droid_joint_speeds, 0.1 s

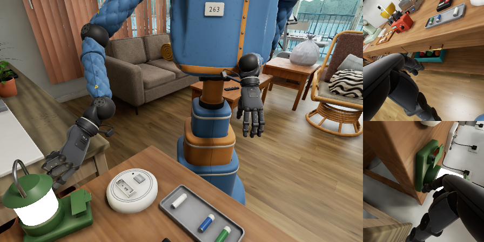R joints 18 47 -49 75 -29 -47 28, 501 -532 60, 24 -86 -46, 93 33 -13, 65, tips 17 -9 123, 29 101 125, 6 44 74, -13 40 66. L joints -19 1 -35 117 -31 -68 34, 296 61 74, 0 0 -100, -100 0 0, 96, tips 17 13 122, 29 -106 123, 6 -107 125, -18 -107 121. Torso joints 476. Camera 897 -202 456, -85 5 -52, 5 100 2

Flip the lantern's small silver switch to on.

[-0.27, 0.36, 0.13, 0.91, 0.45, -0.45, -0.12, 0.26, 0.000, 0.000, 0.000, 0.000, 0.000, 0.000, 0.000, 0.000, 0.000, 0.000, 0.000, 0.000, 0.00, 0.00, 0.00, 0.00, 0.00, 0.00, 0.00, 0.00, 0.000, 0.000, 0.000, 0.000, 0.000, 0.000, 0.000, 0.000, 0.000, 0.000, 0.000, 0.000, 0.000]
